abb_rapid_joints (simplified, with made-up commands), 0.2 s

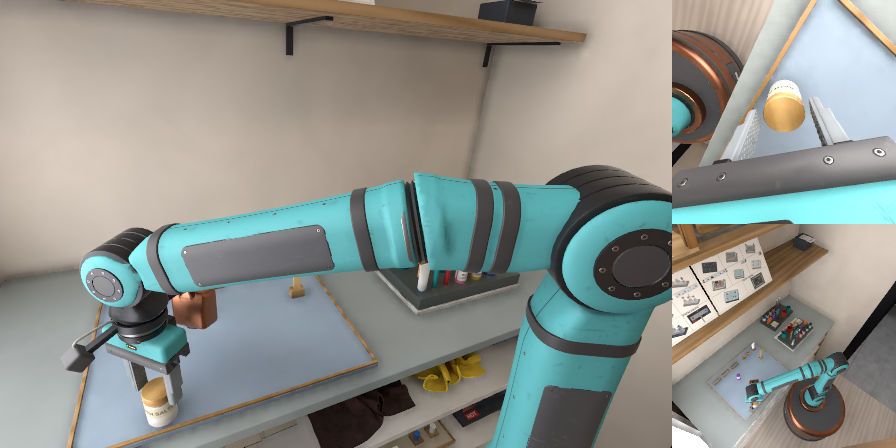R joints -56 -2 109 0 73 100, 381 467 73, 0 0 -100, 70 71 0, 59. Camera -88 405 557, 81 -41 -42, -43 -90 5
MoveAbsJ [-55.6,-1.7,108.7,-0.2,73.1,100.4], v10, fine, tool0;
g_MoveTo 58.7;

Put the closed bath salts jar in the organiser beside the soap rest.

MoveAbsJ [-55.7,-1.7,108.9,-0.2,72.8,100.4], v20, fine, tool0;
